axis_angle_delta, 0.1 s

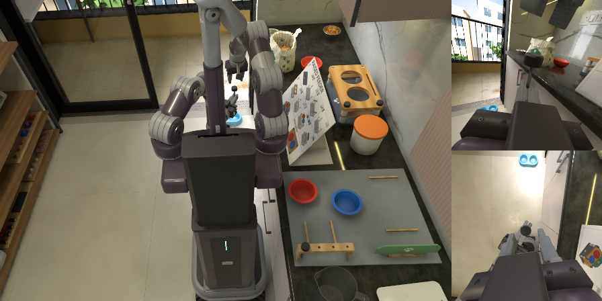R 520 -80 175, 26 6 -96, 23 -97 0, 46. L 529 -77 52, 88 -48 0, -48 -88 -1, 4. Base. Camera -829 -28 1260, 64 1 -77, -4 -100 -4

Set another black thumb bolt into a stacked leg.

right position: 0.1 0.3 -1.8; rotation: -0.03 0.59 -0.80 0.1
left position: 0.0 0.0 0.0; gripper: 0.0
